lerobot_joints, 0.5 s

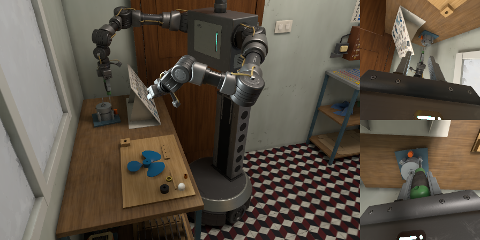R joints 99 33 -113 80 -73 11 143, 595 -323 229, 0 0 -100, 12 99 0, 33. L joints 71 42 -63 102 -63 17 61, 530 114 327, 0 -78 -62, 100 0 0, 40. Torso joints 848. Base. Camera 1039 1063 842, -48 -71 -52, -82 57 -2
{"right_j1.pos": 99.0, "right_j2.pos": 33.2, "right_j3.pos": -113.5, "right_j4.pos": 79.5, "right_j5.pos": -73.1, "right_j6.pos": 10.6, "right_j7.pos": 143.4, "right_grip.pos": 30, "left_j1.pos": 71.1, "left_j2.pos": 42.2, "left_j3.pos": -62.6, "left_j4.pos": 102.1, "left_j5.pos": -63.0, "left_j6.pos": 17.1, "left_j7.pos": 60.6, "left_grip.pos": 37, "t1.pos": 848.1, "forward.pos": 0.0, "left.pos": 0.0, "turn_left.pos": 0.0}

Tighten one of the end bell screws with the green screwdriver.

{"right_j1.pos": 104.3, "right_j2.pos": 31.4, "right_j3.pos": -124.2, "right_j4.pos": 81.2, "right_j5.pos": -65.3, "right_j6.pos": 16.1, "right_j7.pos": 77.3, "right_grip.pos": 18, "left_j1.pos": 71.0, "left_j2.pos": 42.1, "left_j3.pos": -62.7, "left_j4.pos": 101.9, "left_j5.pos": -62.9, "left_j6.pos": 17.1, "left_j7.pos": 60.4, "left_grip.pos": 37, "t1.pos": 849.5, "forward.pos": -0.3, "left.pos": 0.0, "turn_left.pos": 0.0}
